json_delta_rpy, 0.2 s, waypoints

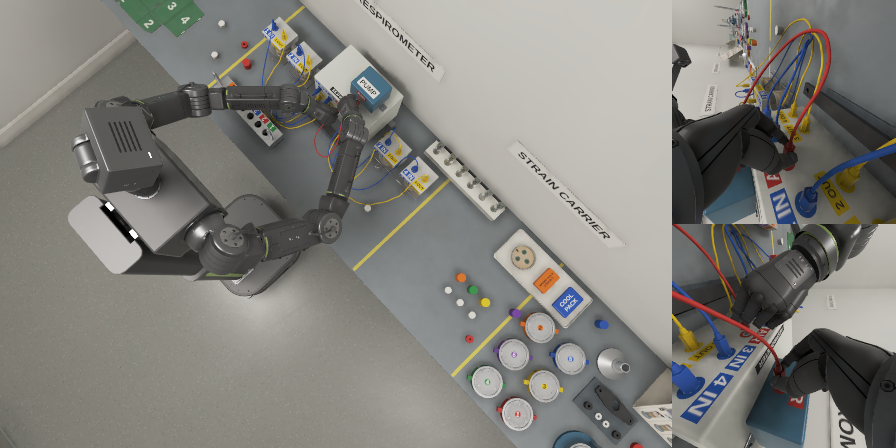R 662 -61 191, 71 6 -70, -4 100 4, 1, tips 13 30 104, 14 51 106, 6 37 53, -8 36 47, -18 35 43. L 611 -9 116, 69 3 -72, 2 100 7, 2, tips 14 -29 104, 14 -50 106, 6 -37 53, -9 -36 48, -18 -35 43. Base. Camera 220 -440 1428, 9 10 -99, 73 -68 0

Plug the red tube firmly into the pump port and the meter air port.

{"right": {"position": {"x": 8.2, "y": 0.3, "z": 0.5}, "rotation": {"roll": 0.0, "pitch": 0.0, "yaw": -0.8}, "grip": 0.00, "thumb": {"thumb_x": 2.0, "thumb_y": 27.0, "thumb_z": -13.0}, "index": {"index_x": 4.6, "index_y": -27.5, "index_z": -14.0}, "middle": {"middle_x": 0.0, "middle_y": 1.0, "middle_z": -0.3}, "ring": {"ring_x": -0.1, "ring_y": 0.1, "ring_z": -0.2}, "little": {"little_x": 0.5, "little_y": 0.2, "little_z": 0.8}}, "left": {"position": {"x": 7.6, "y": 0.5, "z": 0.9}, "rotation": {"roll": -0.2, "pitch": 0.5, "yaw": -0.7}, "grip": 0.00, "thumb": {"thumb_x": 1.4, "thumb_y": -24.5, "thumb_z": -11.3}, "index": {"index_x": 3.9, "index_y": 25.4, "index_z": -13.0}, "middle": {"middle_x": -0.1, "middle_y": 0.0, "middle_z": 0.1}, "ring": {"ring_x": 0.0, "ring_y": -0.1, "ring_z": -0.5}, "little": {"little_x": 0.3, "little_y": 0.0, "little_z": -0.1}}, "base": {"forward": -0.1, "left": 0.2, "turn_left": 0.0}}
